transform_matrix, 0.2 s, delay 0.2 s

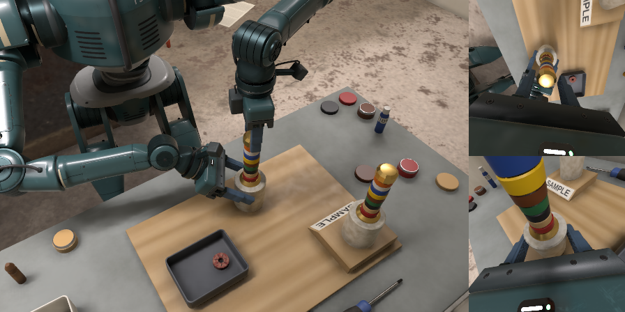R 448 167 70, 34 78 -53, 92 -40 1, 71. L 451 172 228, 0 1 -100, 97 -25 0, 45. Base. Camera 932 -81 784, -60 27 -75, 40 92 0
right matrix: 0.204 0.918 0.340 0.448 0.490 -0.397 0.776 0.167 0.848 0.008 -0.530 0.070; gripper: 0.071
left matrix: 0.250 0.968 0.003 0.451 0.968 -0.250 0.006 0.172 0.006 0.001 -1.000 0.228; gripper: 0.045
base: 0.000 0.000 0.000

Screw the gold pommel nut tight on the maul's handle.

right matrix: 0.204 0.917 0.342 0.448 0.491 -0.398 0.775 0.168 0.847 0.010 -0.532 0.070; gripper: 0.062
left matrix: 0.013 1.000 0.005 0.450 1.000 -0.013 0.002 0.173 0.002 0.005 -1.000 0.229; gripper: 0.000
